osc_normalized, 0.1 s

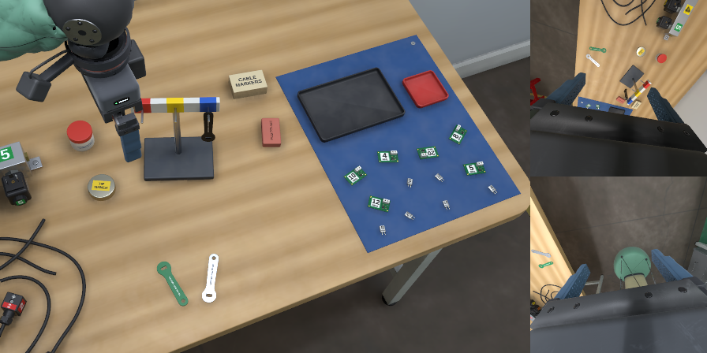R 640 51 293, 0 0 -100, 0 -100 0, 110. L 545 584 388, 0 0 -100, 0 100 0, 110. Camera 447 103 1113, 28 39 -88, 88 -46 8

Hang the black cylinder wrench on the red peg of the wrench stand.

[0.000, 0.001, -0.002, -0.001, 0.000, 0.000, -1.00, -0.001, -0.004, 0.001, -0.001, 0.001, 0.000, -0.27]
